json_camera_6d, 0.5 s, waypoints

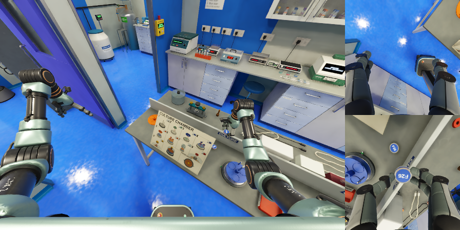R 361 108 763, 0 67 75, 0 -75 67, 31, tips 0 -24 145, 12 24 147, -12 24 146. L -534 -6 639, -3 60 80, 100 2 2, 126, tips 0 75 145, 12 -74 147, -12 -74 147. Base. Head 0 48. Camera 808, 0 -67 -74
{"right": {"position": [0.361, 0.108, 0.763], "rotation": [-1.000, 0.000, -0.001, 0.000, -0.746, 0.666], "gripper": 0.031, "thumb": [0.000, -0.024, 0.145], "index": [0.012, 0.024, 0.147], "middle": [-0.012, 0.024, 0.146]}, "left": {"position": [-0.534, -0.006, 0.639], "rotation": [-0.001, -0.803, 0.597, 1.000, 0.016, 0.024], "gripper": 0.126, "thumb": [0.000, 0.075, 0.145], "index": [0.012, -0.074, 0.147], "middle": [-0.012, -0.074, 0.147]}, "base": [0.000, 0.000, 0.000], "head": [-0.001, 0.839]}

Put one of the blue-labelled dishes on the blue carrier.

{"right": {"position": [0.360, 0.107, 0.765], "rotation": [-1.000, 0.002, 0.001, 0.000, -0.744, 0.668], "gripper": 0.017, "thumb": [0.000, -0.016, 0.142], "index": [0.012, 0.018, 0.145], "middle": [-0.012, 0.017, 0.144]}, "left": {"position": [-0.535, -0.006, 0.641], "rotation": [0.005, -0.802, 0.597, 1.000, 0.019, 0.017], "gripper": 0.126, "thumb": [0.000, 0.075, 0.145], "index": [0.012, -0.074, 0.147], "middle": [-0.012, -0.074, 0.147]}, "base": [-0.038, -0.005, -0.048], "head": [0.002, 0.839]}
